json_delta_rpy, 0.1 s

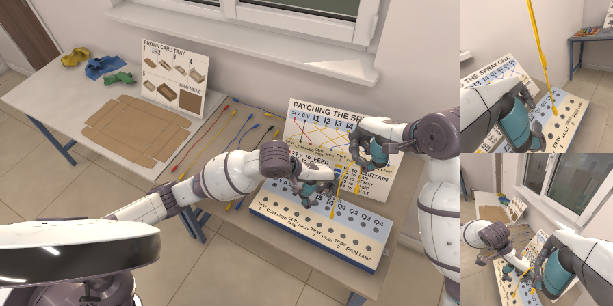R 662 -242 440, -17 18 -97, 74 67 -1, 0, tips 23 51 134, 28 67 135, 8 54 85. L 661 -174 191, -14 -23 -96, -87 50 1, 20, tips 24 -30 133, 25 -86 136, 9 -54 93. Base. Camera 165 -299 1084, 46 43 -78, 54 -83 -14

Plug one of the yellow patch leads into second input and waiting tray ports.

{"left": {"position": {"x": -2.7, "y": -7.2, "z": 1.6}, "rotation": {"roll": -0.2, "pitch": 0.0, "yaw": 0.0}}}
